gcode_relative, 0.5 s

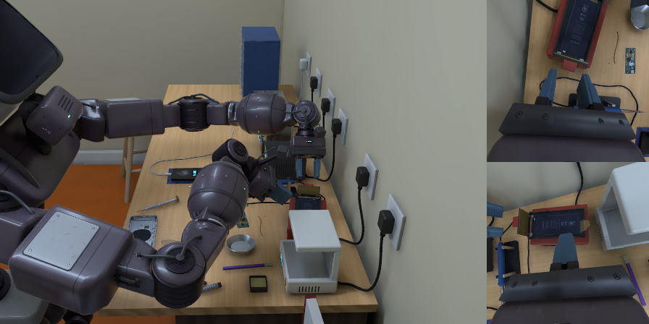R 868 7 114, 77 -3 -63, -5 -100 -1, 0. L 954 153 96, -2 -64 -77, -100 3 1, 37. Camera 724 -986 744, 4 88 -47, 100 -4 1

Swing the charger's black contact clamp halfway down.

T1 G91 G1 X19.0 Y-3.7 Z-27.3 A0.5 B0.5 C0.5 S0.4
T2 G91 G1 X-1.0 Y-3.8 Z-9.6
